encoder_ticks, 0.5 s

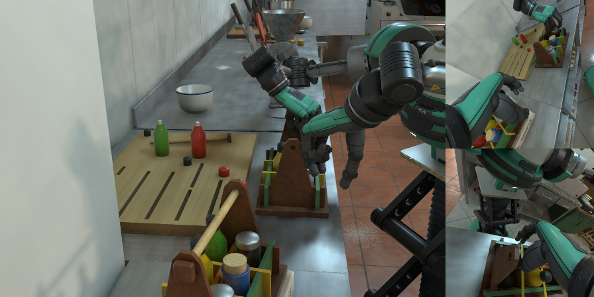R joints 78 45 -59 106 121 -104 -65, 363 -125 118, -11 -9 -99, -70 71 2, 39, tips 16 20 124, 24 72 126, 6 75 125, -11 43 56, -22 42 51. L joints 127 66 -106 86 133 -75 -53, 520 279 212, 2 -7 -100, -32 94 -8, 40, tips 15 -19 124, 24 -75 126, 7 -75 125, -10 -41 66, -21 -39 59. Torso joints 230. Base. Camera 896 929 549, -27 -89 -36, -95 30 -3
2938,2565,1371,3251,3421,859,1309,39,16,20,124,24,72,126,6,75,125,-11,43,56,-22,42,51,3490,2794,843,3021,3564,1192,1446,40,15,-19,124,24,-75,126,7,-75,125,-10,-41,66,-21,-39,59,230,0,0,2048

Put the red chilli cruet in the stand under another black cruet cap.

3017,2560,1418,3162,3450,839,1412,42,15,19,124,24,75,126,6,75,125,-10,40,64,-21,38,57,3490,2794,843,3021,3564,1192,1447,40,15,-19,124,24,-74,125,7,-75,125,-10,-41,66,-21,-39,59,230,0,0,2048
